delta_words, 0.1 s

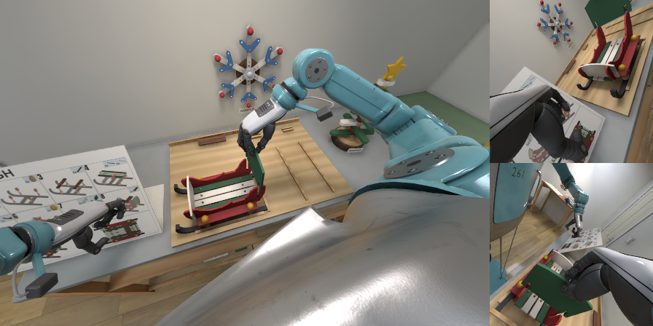R 26 328 301, -6 100 -5, -96 -7 -26, 1, tips 15 39 124, 23 54 126, 6 55 125. L -328 428 122, 1 100 0, -18 0 -98, 27, tips 16 -18 107, 16 -76 108, 6 -43 74. Base. Head -35 52. Camera 594, 0 79 62, 100 0 0

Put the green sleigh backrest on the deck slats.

R down 5 tipaway 0 close 1t503518493i498490496m499493496 Lt500500501i499500500m500500500 B500500500
